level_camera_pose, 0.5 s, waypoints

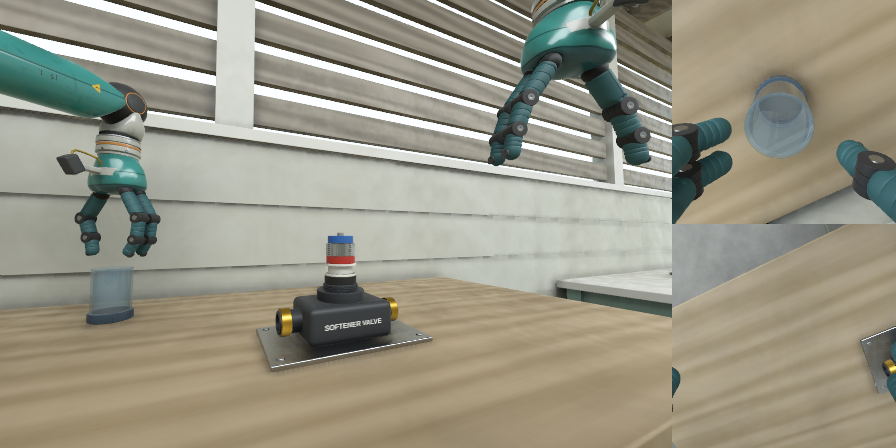R 253 -94 285, 0 100 0, -100 0 -4, 126, tips 0 -75 146, 12 74 147, -12 74 147. L -361 15 438, 0 100 -1, -99 0 17, 65, tips 0 42 145, 12 -40 146, -12 -40 146. Base. Camera 979, 0 -5 100, 100 0 0
R563476321500600500400500496126t500500500i500500500m500500500 L410504360500600499401500517065t500500500i500500500m500500500 B500500500

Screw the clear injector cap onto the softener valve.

L410516358500600499401500517065
